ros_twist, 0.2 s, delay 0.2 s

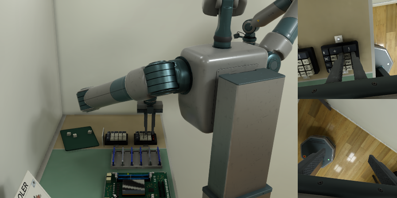R 393 -457 322, 0 0 -100, 0 -100 0, 128. L 501 49 47, 0 0 -100, -42 -91 0, 23. Base. Camera -914 805 889, 82 -43 -38, -46 -89 2

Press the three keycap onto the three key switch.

right_twist: {linear: {x: 0.000, y: 0.000, z: 0.000}, angular: {x: 0.00, y: 0.00, z: 0.00}}
right_gripper: {position: 0.128}
left_twist: {linear: {x: 0.000, y: 0.000, z: 0.000}, angular: {x: 0.00, y: 0.00, z: 0.00}}
left_gripper: {position: 0.023}
cmd_vel: {linear: {x: 0.000, y: 0.000}, angular: {z: 0.00}}
